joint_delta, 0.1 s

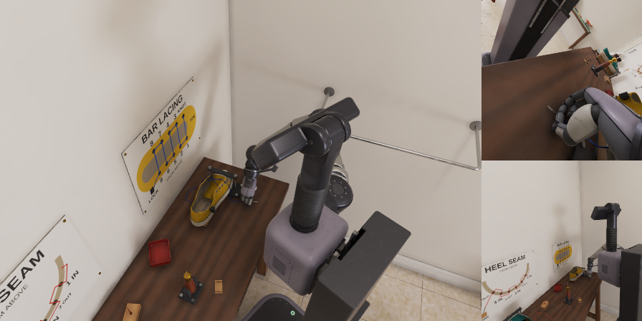R joints 108 51 33 99 -34 -50 -113, 384 -176 -3, 0 0 -100, -47 89 0, 0, tips 15 34 88, 17 45 89, 5 36 60, -8 34 54. Torso joints 745. Base. Camera -161 426 1098, 48 -49 -73, -71 -71 0

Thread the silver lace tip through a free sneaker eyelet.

R499500500499500500499500t499500502i499498502m500500502r500500502 B500500500
